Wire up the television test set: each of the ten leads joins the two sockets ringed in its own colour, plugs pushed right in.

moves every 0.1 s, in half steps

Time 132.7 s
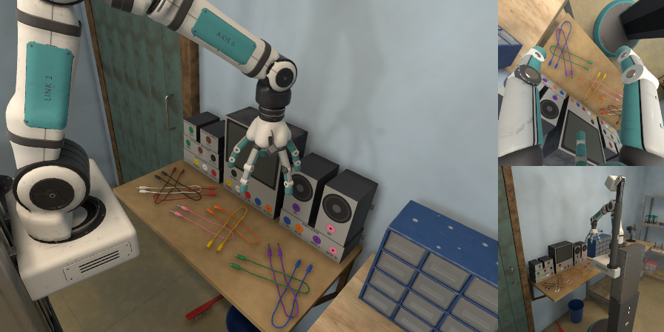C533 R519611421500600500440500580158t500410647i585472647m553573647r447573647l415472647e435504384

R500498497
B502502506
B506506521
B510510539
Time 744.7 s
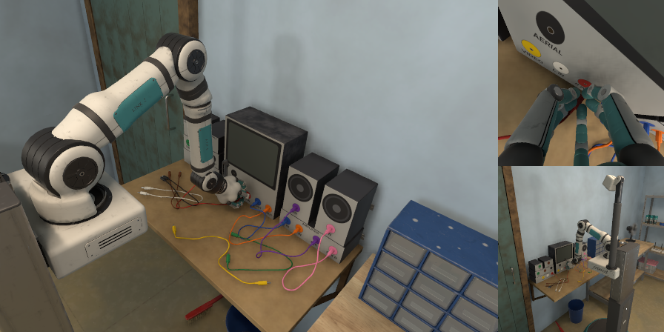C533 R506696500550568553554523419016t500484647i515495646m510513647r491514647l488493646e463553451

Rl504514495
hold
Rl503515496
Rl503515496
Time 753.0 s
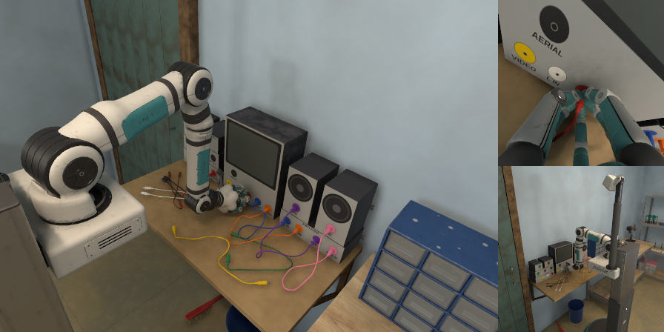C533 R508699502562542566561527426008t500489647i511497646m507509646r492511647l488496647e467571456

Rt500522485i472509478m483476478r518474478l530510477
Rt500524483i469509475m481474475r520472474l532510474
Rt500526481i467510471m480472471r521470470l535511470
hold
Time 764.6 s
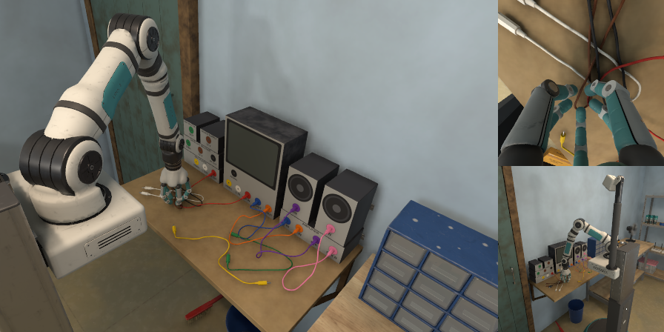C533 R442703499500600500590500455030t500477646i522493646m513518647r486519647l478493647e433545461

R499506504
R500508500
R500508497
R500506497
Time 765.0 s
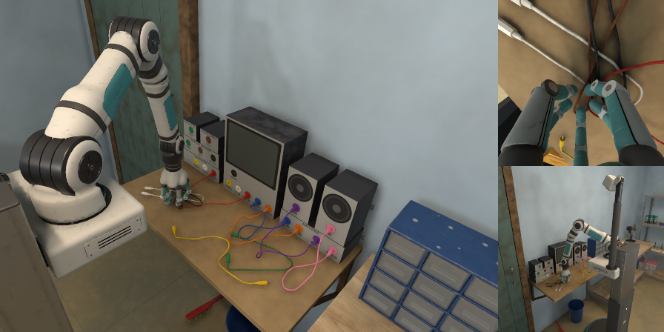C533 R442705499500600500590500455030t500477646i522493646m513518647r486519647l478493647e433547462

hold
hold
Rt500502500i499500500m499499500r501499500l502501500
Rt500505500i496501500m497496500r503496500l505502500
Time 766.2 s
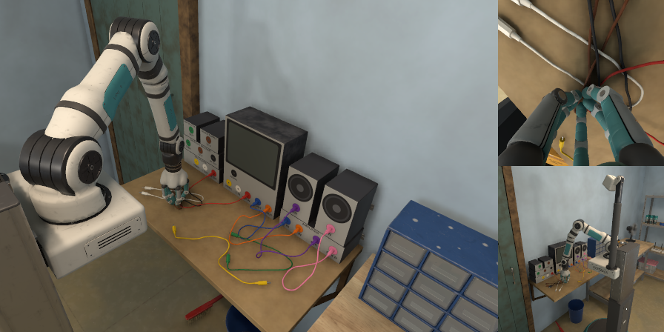C533 R442705499500600500590500455008t500490647i515496648m507508647r492512648l488496649e433547462

Rt500506500i493502499m495494502r505492499l510503501
Rt500506499i492502498m495494501r505492500l510504500
Rt500507499i491502499m494493499r506490499l504501496
Rt500508499i490503501m495493497r507488497
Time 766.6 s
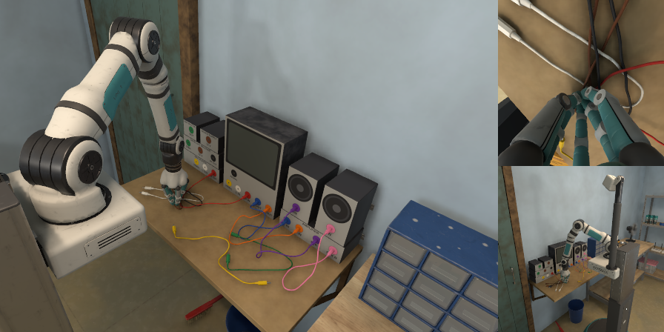C533 R442705499500600500590500455002t500493649i512496650m504506651r493511652l488496651e433547462

Ri489503499r504493497
Ri488504497r504493496
Rt500507497m497496498r505493496l507503496
Rt500512494i482506491m491488493r511486492l515506492
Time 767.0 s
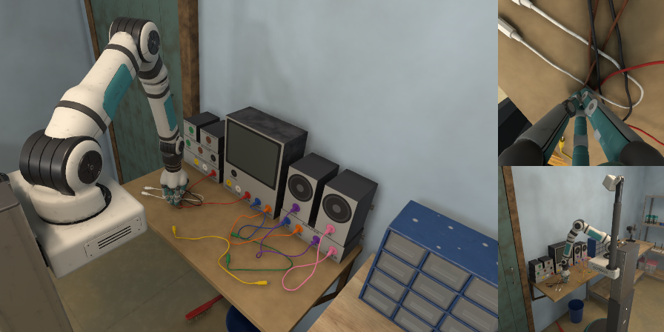C533 R442705499500600500590500455000t500494650i511497652m505506651r493508652l487495649e433547462

Rt500518490i474508484m486481487r517478486l523509486
Rt500522487i469510479m482476482r520474481l527510482
Rl526510482
hold
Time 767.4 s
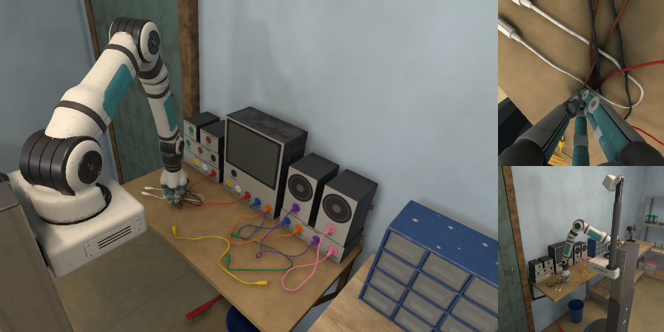C533 R442705499500600500590500455000t500496649i510497652m504506651r494507651l490496649e433547462

hold
R501494496
R502488493
R502484490
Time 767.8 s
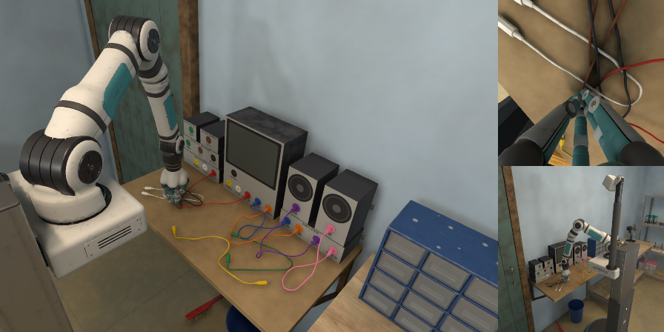C533 R442703499500600500590500455000t500496649i510497652m504506651r494507651l490496649e433546462

R502482487
R502482484
R502482487
R500488492
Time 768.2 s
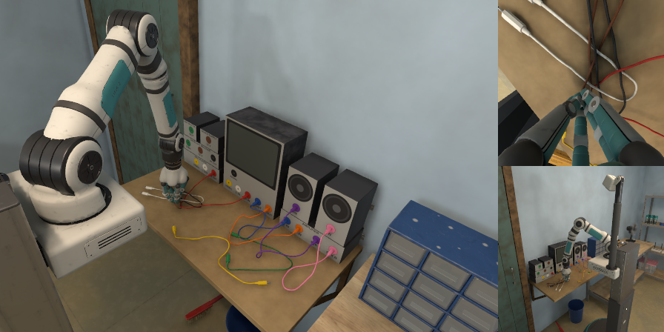C533 R443700497500600500590500455000t500496649i510497652m504506651r494507651l490496649e433543459

hold
R500498497
hold
hold
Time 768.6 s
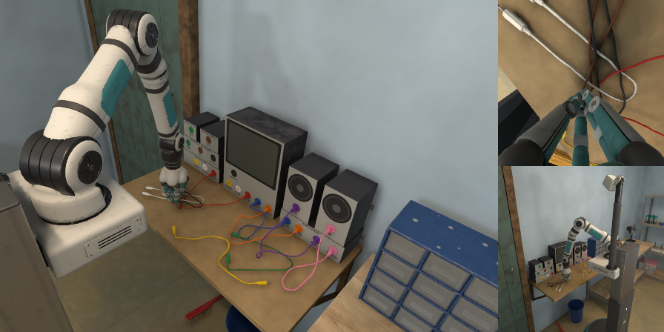C533 R443700497500600500590500455000t500496649i510497652m504506651r494507651l490496649e433543459

R500490497t500517489i473508482m484478484r517477483l523509484
R501484496t500511493i480506489m489485490r512484490l518507492
R502484487501496499500t500499497i493502493m498497495r504496494l506503496
R503490477500492500500t500490499i501499495m504506498r498504497l500501497
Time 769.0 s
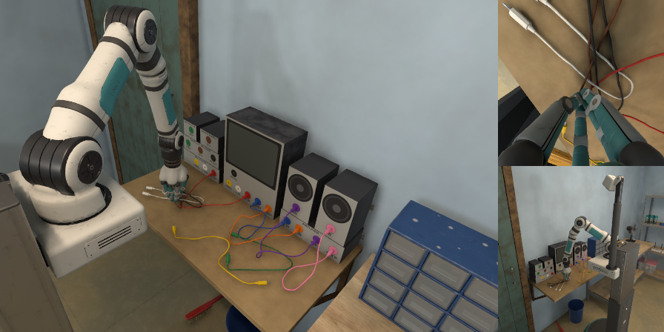C533 R443697495500600501591500458000t500494648i512496651m505506650r494508651l489495650e433540458

R505496468500488500500t500489499i503499495m506509498r495508496l496500496
R505500465500488500500t500486501i505498496m506509497r493510493l493499496
R505502470500490500500t500488500i508498498m506509498r492511493l490498497
R505502476500492500500t500489499i511497500m506509499r494509499l489497500
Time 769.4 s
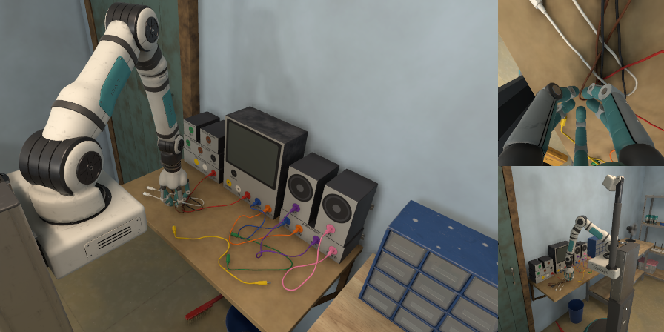C533 R444698489500600500594500465025t500480647i518494646m511515646r487518643l481494645e435539456

R503500486500494500500t500490499i512496500m507510500r494508502l489497501
Rr496505504
Ri505498500l496498501
Rr499501501
hold
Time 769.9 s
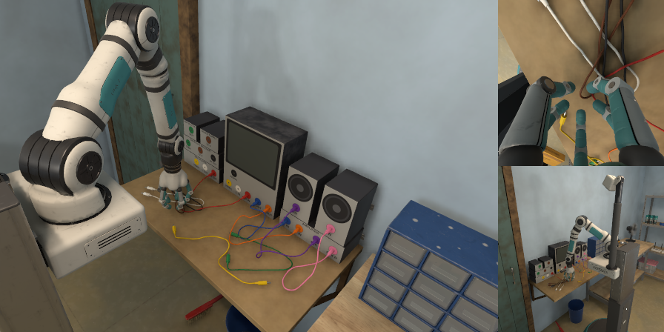C533 R444698488500600500594500467043t500471647i528491646m517524646r482524647l472491646e435539456

hold
hold
R499498493500508500500
R500500489500514500500
R500502486500518500500
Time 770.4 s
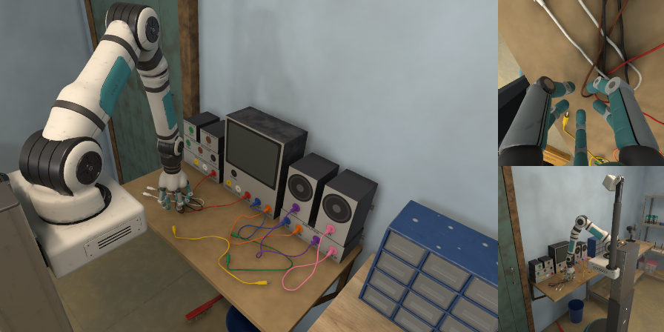C533 R444698487500600500592500460043t500471647i528491646m517524646r482524647l472491646e435539456

R502502484500518500500
R502504484501520499500
R500506486501520499500
R500506486500520500500
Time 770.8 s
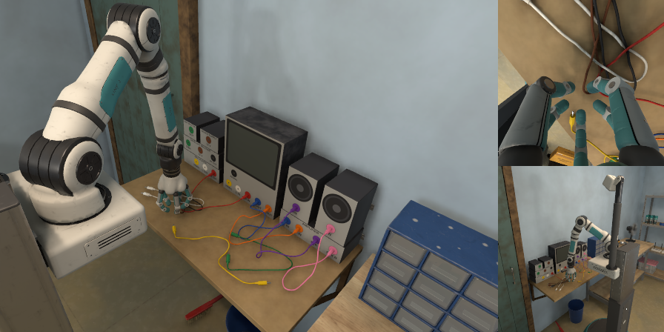C533 R444700484500600500585500447043t500471647i528491646m517524646r482524647l472491646e436539456

R502508484500518500500
R502510487500516500500
R502510490500512500500
R502510493500508500500
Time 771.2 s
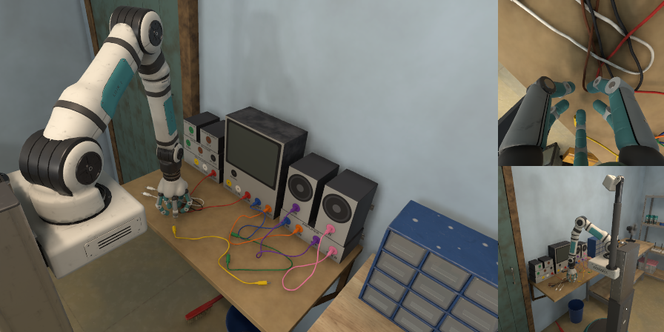C533 R445702482500600500578500438043t500471647i528491646m517524646r482524647l472491646e437541457

R500514494
R499516496500502500500
R500514497
R500508497
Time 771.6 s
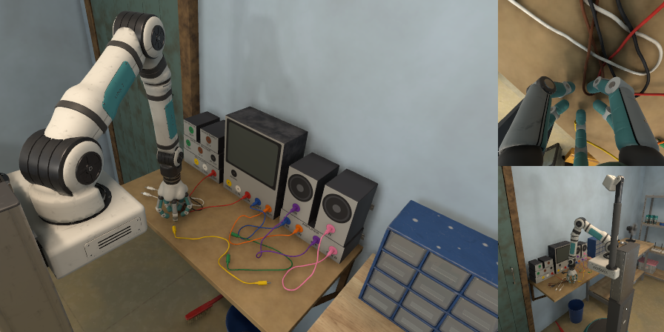C533 R445706482500600500577500436043t500471647i528491646m517524646r482524647l472491646e437544459

hold
hold
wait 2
R500502497
R500504497t500502500i499500500m499499500r501498500l501501500
